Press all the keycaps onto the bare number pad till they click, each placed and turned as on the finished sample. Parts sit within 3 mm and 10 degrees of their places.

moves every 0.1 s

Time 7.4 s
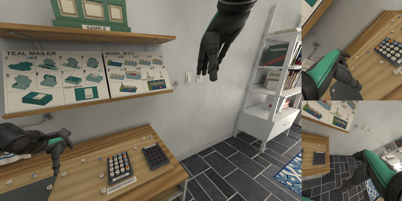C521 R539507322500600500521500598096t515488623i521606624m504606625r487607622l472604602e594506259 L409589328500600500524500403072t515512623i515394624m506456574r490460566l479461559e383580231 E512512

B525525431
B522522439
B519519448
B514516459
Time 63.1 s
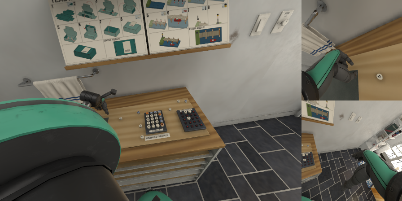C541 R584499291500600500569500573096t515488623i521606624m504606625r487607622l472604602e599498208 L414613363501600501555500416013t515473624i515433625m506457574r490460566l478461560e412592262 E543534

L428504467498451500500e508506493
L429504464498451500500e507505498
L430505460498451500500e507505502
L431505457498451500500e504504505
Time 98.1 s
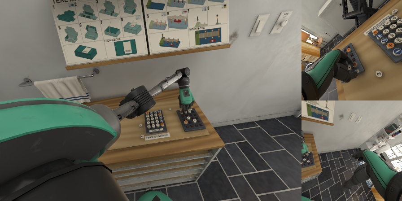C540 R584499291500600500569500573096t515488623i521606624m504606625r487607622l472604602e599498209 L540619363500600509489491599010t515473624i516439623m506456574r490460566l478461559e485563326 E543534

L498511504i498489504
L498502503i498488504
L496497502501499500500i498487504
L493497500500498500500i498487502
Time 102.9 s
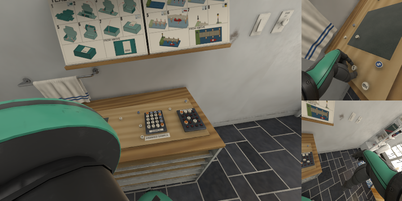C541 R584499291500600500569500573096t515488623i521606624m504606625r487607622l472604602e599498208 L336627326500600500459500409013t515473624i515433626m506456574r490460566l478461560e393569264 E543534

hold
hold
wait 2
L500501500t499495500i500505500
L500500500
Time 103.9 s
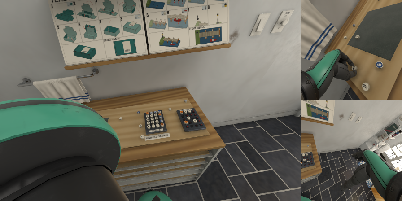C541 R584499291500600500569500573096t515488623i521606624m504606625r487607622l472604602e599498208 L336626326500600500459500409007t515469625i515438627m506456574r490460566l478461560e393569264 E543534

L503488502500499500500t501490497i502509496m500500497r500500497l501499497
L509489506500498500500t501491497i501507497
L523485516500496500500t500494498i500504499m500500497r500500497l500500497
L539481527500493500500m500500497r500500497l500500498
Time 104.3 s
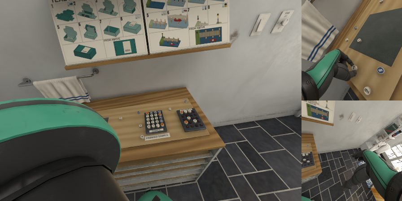C541 R584499291500600500569500573096t515488623i521606624m504606625r487607622l472604602e599498208 L340621329500600500462500408006t515468624i515439625m506456571r490460563l479460557e394571260 E543534

L556479536500491499500t501495499m500500497l500500498
L567482541501489499500i501507498m500500497r500499498l500499498
L573488543501488499500t501493498m500500497r500499498
L574494541501487499500t501492497i502508497m500500497r500499498l500499498
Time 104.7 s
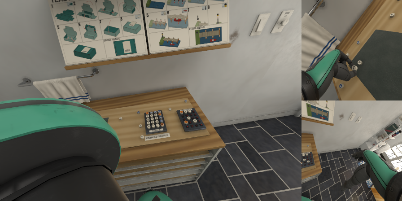C541 R584499291500600500569500573096t515488623i521606624m504606625r487607622l472604602e599498208 L364615344499600500476499403006t515468624i515439626m506456567r490459560l478460554e400579253 E543534

L575497538501487499500t501490497i502509497m500500497r500499497l500499498
L575498534501488499500t501490497i502510497m500500497l500499498
L575499531501488499500t501489497i501510497r500499498l500499498
L575499528500488499500
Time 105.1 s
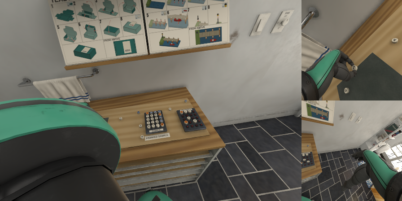C541 R584499291500600500569500573096t515488623i521606624m504606625r487607622l472604602e599498208 L394614358500600500493500400005t515467624i516439625m506456564r490458557l478458552e405585255 E543534

L575499525500487499500m500499499r500499499
L575499522500487499500
L575499519501487499500
L575499516501487500500
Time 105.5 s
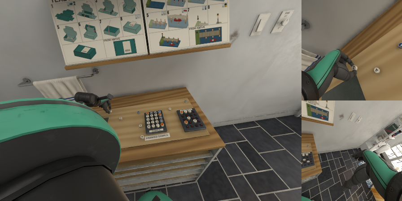C541 R584499291500600500569500573096t515488623i521606624m504606625r487607622l472604602e599498208 L424614367500600500511500401006t515467624i516439625m506455563r490457556l478458551e411591264 E543534

L575500513500487500500
L575499511500488499500
L576500507500488499500
L576500504500487499500
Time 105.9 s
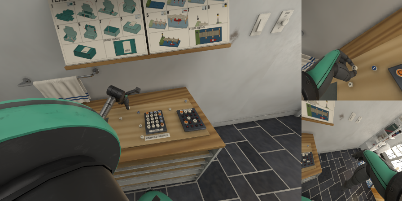C541 R584499291500600500569500573096t515488623i521606624m504606625r487607622l472604602e599498208 L455614372500600500528500404006t515467624i516439625m506455563r490457556l478458551e421596279 E543534

L577500501500487500500
L577500499500487500500
L578501496500488500500
L578501493500488499500
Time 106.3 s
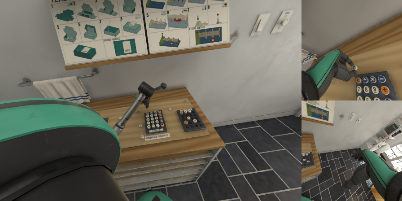C541 R584499291500600500569500573096t515488623i521606624m504606625r487607622l472604602e599498208 L486614371499600500545500411006t515467624i516439625m506455563r490457556l478458551e441599293 E543534

L579500490500488499500
L579500487500488499500
L580500485500488499500e569490510
L580501482500488499500e573486500
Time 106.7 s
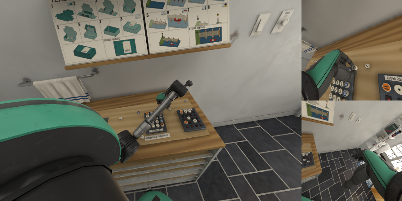C541 R584499291500600500569500573096t515488623i521606624m504606625r487607622l472604602e599498208 L518614366500600500559500419006t515467624i516439625m506455563r490457556l478458551e468597299 E543534

L580501479500487499500e577482490
L578502477500488499500e574475486
L569503477500489500500e560471490
L556503480500492500500e545470496
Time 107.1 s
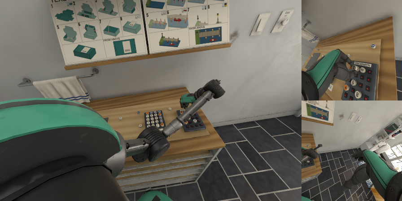C541 R584499291500600500569500573096t515488623i521606624m504606625r487607622l472604602e598498208 L548614357500600500572500430006t515467624i516439625m506455563r490457556l478458551e496588295 E543534

L536503486500495499500e526479500
L518502493500497499500e512488501
L505502498
Lt501493498i501507498
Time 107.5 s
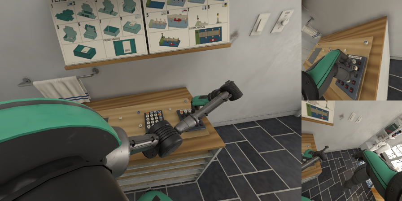C541 R584499291500600500569500573096t515488623i521606624m504606625r487607622l472604602e598498208 L559615353499600501576501434006t515467624i516439625m506455563r490457556l478458551e504581295 E543534

L500500500t500496499i500504499m500501501r500500501l501501501
Lm500501502r500501502l501501502
Lt501495499m500501503
Lr500501502l500501502
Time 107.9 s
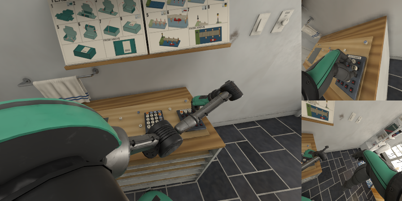C541 R584499291500600500569500573096t515488623i521606624m504606625r487607622l472604602e598498208 L559615353500600500575500434006t515468624i515438626m506456565r490458558l479459553e504581295 E543534

hold
hold
L497504500
L495509500500501500500e493505503
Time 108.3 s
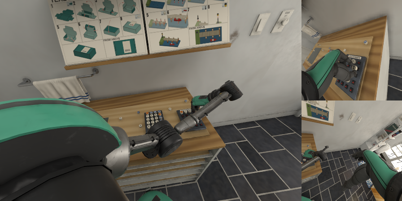C541 R584499291500600500569500573096t515488623i521606624m504606625r487607622l472604602e598498208 L558616353500600500575500434006t515468624i515438626m506456566r490458559l478460554e504582295 E543534

L496513500e491505504
L498512501e494503504
L499510500e496502503
L500507500e497501503
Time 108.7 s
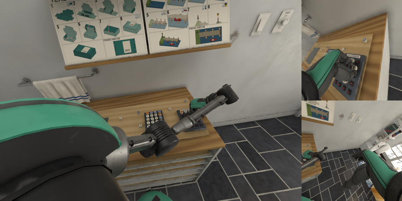C541 R584499291500600500569500573096t515488623i521606624m504606625r487607622l472604602e599498208 L557620353500600500575500434006t515468624i515438626m506456566r490458559l478460554e501583296 E543534

Le498500503
hold
Lt500494498i501506498m500500501
Li501507498
L500501500t499492498i501508498m500500499r499499499l500499499
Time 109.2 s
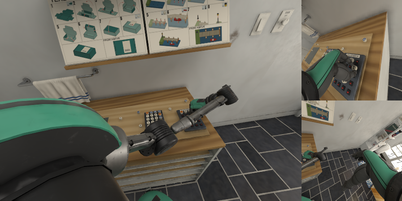C541 R584499291500600500569500573096t515488623i521606624m504606625r487607622l472604602e598498208 L557621353500600500575500434005t515468624i515439625m506456566r490458559l478460554e501583297 E543534

Lt500491498i501509498m500499498r499499498l500499498
Lt501490497i502510497
Lt501490497i502511497m500499498r500499498l500499498
Lr500499498
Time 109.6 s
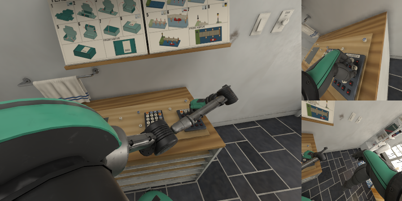C541 R584499291500600500569500573096t515488623i521606624m504606625r487607622l472604602e598498208 L557621353500600500575500434005t515467624i516439625m506455564r490457557l478459552e501583297 E543534

Lt500495499i500505499r500500499
L500500500t500500501i499500500m500500501r500501501l500501501
L500499500t500501500i500499500e497499504
Lt500502500i500498500r500500501e496498506
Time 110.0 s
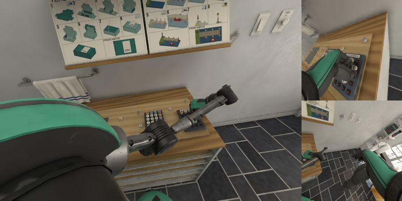C541 R584499291500600500569500573096t515488623i521606624m504606625r487607622l472604602e598498208 L557621353500600500575500434007t515468625i515438626m507455564r490458557l478459552e500583298 E543534

L500496500t500502499i500498499
L500491500t500503500i500497500e502499497
L501488498498500498500m500501501r500500501l501500501e505501492
L503489496496500496500m500500502r500500503e506502490
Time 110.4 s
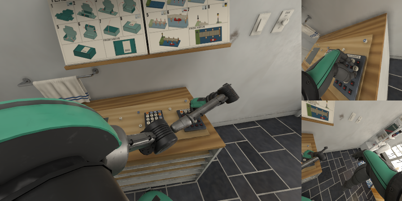C541 R584499291500600500569500573096t515488623i521606624m504606625r487607622l472604602e598498208 L558618353501600500575499434011t515471624i515435626m506455565r490458558l478459552e501583297 E543534

L505492494496500495500m500502505r500500504l501502503e505501491
L506496494496500495500t500501500m500501504r500502506l501503504
L505502494497500496500m500500502r500502504
L502508497m500500502r500502503l500500502e498502501
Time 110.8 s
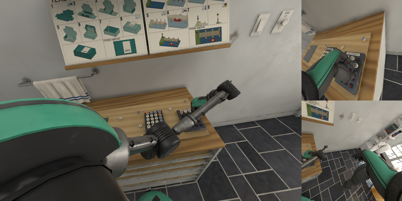C541 R584499291500600500569500573096t515488623i521606624m504606625r487607622l472604602e599498208 L560617351507600494574490434012t515472624i516434626m507456569r490459564l479462557e502583295 E543534

L501513499m500500502r500500502l500500502e496502504
L500516500e494501507
L500519499i499498500m500500502l501500502e494502505
L500518499m500500502
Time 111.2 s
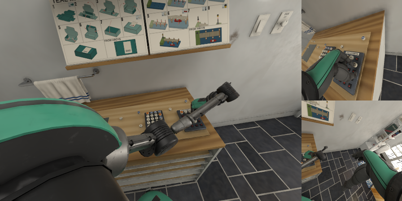C541 R584499291500600500569500573096t515488623i521606624m504606625r487607622l472604602e599498209 L561619352508600496575491434011t514472624i516437624m507457571r490460566l479462559e501583298 E543534

L501518499i499495501m500500502l500499501
Li499494502m500500502
Li499492503
L502515498i499492503
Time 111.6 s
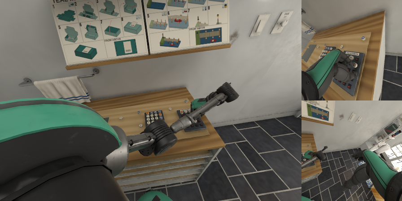C541 R584499291500600500569500573096t515488623i521606624m504606625r487607622l472604602e599498209 L560619352508600497575492434010t514472624i516438623m507457573r490459566l478461560e501583298 E543534

L502506498i499491503
L501497499i499491503e505501493
L497495502498502500500i499491503e503503492
L489494507499503501500i499493502
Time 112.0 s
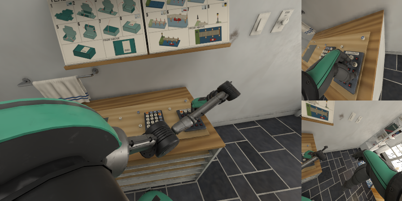C541 R584499291500600500569500573096t515488623i521606624m504606625r487607622l472604602e598498208 L560618351507600494574491433014t514472624i515430626m507457574r490459566l478461560e501583295 E543534

L473492516502508502500
L457490526503513503500i500504499e461517517
L440491535504519504500i500506498
L431493539504523504500
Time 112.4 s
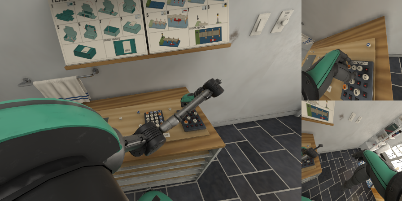C541 R584499291500600500569500573096t515488623i521606624m504606625r487607622l472604602e598498208 L545614360503600497562495422014t514473624i515431626m507457574r490459566l478461560e488590301 E543534

L425495538504525503500
L425497533502525502500i500501500
L426499528501526501500
L427499524500526501500
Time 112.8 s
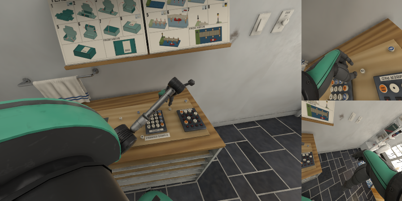C541 R584499291500600500569500573096t515488623i521606624m504606625r487607622l472604602e598498208 L518613373500600499536499407013t514473624i515433625m507457574r490459566l478461560e458595304 E543534

L428499518500525501500
L430499513500525500500
L432500507500525500500e439491475
L433500503500525500500e446490471
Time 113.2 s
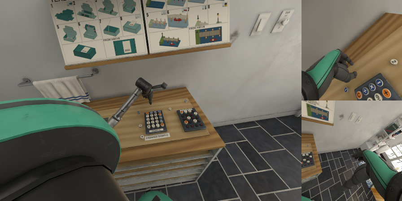C541 R584499291500600500569500573096t515488623i521606624m504606625r487607622l472604602e599498208 L486613381500600500497500400013t514473624i515433625m507457574r490459566l478461560e430593298 E543534

L434500497500525501500e453489468
L435500492500525501500
L436500487500525500500
L436501482500525500500
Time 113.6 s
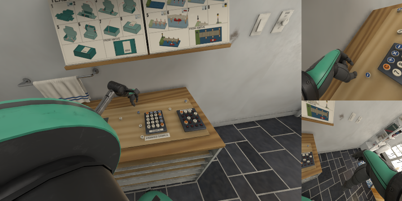C541 R584499291500600500569500573096t515488623i521606624m504606625r487607622l472604602e599498208 L460613379500600500463500407013t514473624i515433625m507457574r490459566l478461560e413588285 E543534

L437500477500525500500
L439500472500525501500
L441501466499526501500
L442501460499526501500
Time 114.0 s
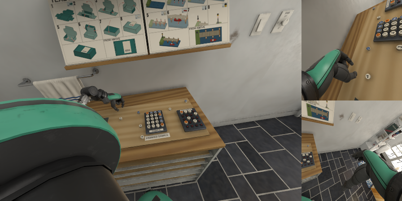C541 R584499291500600500569500573096t515488623i521606624m504606625r487607622l472604602e599498208 L435613368500600501434501425013t514473624i515433625m507457574r490459566l478461560e404584272 E543534

L443501455499526500500
L444501450499525500500e488487471
L445502444498526501500
L446503438498526501500
